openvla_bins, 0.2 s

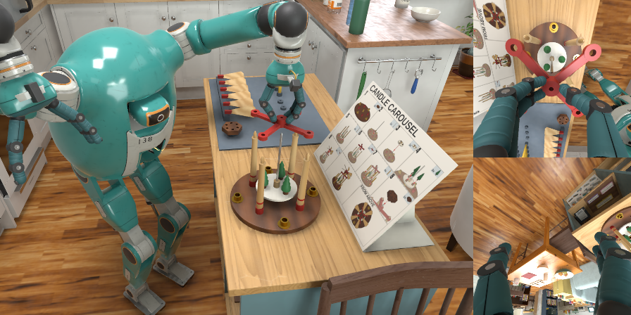R -323 -5 656, 27 87 40, 58 -48 66, 126, tips 0 -75 146, 12 74 147, -12 74 147. L 111 -104 904, -1 80 60, -99 7 -11, 19, tips 0 19 146, 12 -17 147, -12 -17 147. Base. Camera 728, 1 -80 -60

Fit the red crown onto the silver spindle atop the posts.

128 128 128 128 128 128 255 128 128 128 128 128 128 128 128 128 129 131 127 128 129 126 8 128 128 128 128 128 128 128 128 128 128 128 128
